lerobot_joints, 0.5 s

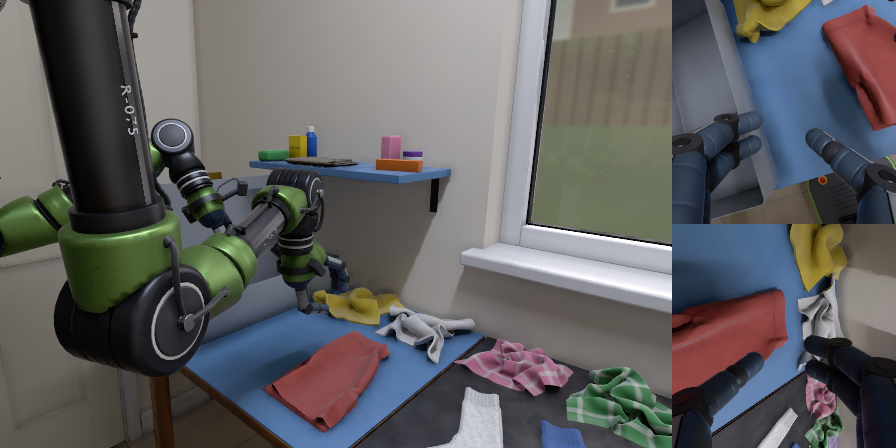R joints -21 -2 110 1 -105 23, 514 -89 155, 67 1 -74, 74 -5 67, 34, tips 0 -26 145, 12 25 147, -12 25 147. L joints -14 -12 132 32 -101 77, 428 92 226, 50 0 -87, -43 -87 -25, 36, tips 0 27 145, 12 -26 147, -12 -26 147. Torso joints 713. Base. Camera -54 -588 467, 74 64 -22, 65 -76 1
{"right_j1.pos": -20.6, "right_j2.pos": -2.3, "right_j3.pos": 110.4, "right_j4.pos": 1.4, "right_j5.pos": -105.4, "right_j6.pos": 22.8, "right_grip.pos": 27, "right_thumb_x.pos": 0.0, "right_thumb_y.pos": -25.9, "right_thumb_z.pos": 145.5, "right_index_x.pos": 11.5, "right_index_y.pos": 25.1, "right_index_z.pos": 146.7, "right_middle_x.pos": -11.5, "right_middle_y.pos": 25.1, "right_middle_z.pos": 146.7, "left_j1.pos": -14.3, "left_j2.pos": -12.1, "left_j3.pos": 131.8, "left_j4.pos": 31.8, "left_j5.pos": -101.4, "left_j6.pos": 76.9, "left_grip.pos": 29, "left_thumb_x.pos": 0.0, "left_thumb_y.pos": 27.2, "left_thumb_z.pos": 145.4, "left_index_x.pos": 11.5, "left_index_y.pos": -26.3, "left_index_z.pos": 146.6, "left_middle_x.pos": -11.5, "left_middle_y.pos": -26.1, "left_middle_z.pos": 146.6, "t1.pos": 712.9, "forward.pos": 0.0, "left.pos": 0.0, "turn_left.pos": 0.0}

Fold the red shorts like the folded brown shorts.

{"right_j1.pos": -20.7, "right_j2.pos": -2.8, "right_j3.pos": 111.1, "right_j4.pos": 1.4, "right_j5.pos": -105.5, "right_j6.pos": 22.9, "right_grip.pos": 27, "right_thumb_x.pos": 0.0, "right_thumb_y.pos": -26.1, "right_thumb_z.pos": 145.7, "right_index_x.pos": 11.5, "right_index_y.pos": 25.8, "right_index_z.pos": 146.7, "right_middle_x.pos": -11.5, "right_middle_y.pos": 25.8, "right_middle_z.pos": 146.7, "left_j1.pos": -14.5, "left_j2.pos": -12.6, "left_j3.pos": 132.4, "left_j4.pos": 31.6, "left_j5.pos": -101.2, "left_j6.pos": 77.0, "left_grip.pos": 29, "left_thumb_x.pos": 0.0, "left_thumb_y.pos": 27.8, "left_thumb_z.pos": 145.4, "left_index_x.pos": 11.5, "left_index_y.pos": -26.8, "left_index_z.pos": 146.6, "left_middle_x.pos": -11.5, "left_middle_y.pos": -26.6, "left_middle_z.pos": 146.7, "t1.pos": 712.9, "forward.pos": 69.7, "left.pos": 0.0, "turn_left.pos": 0.1}
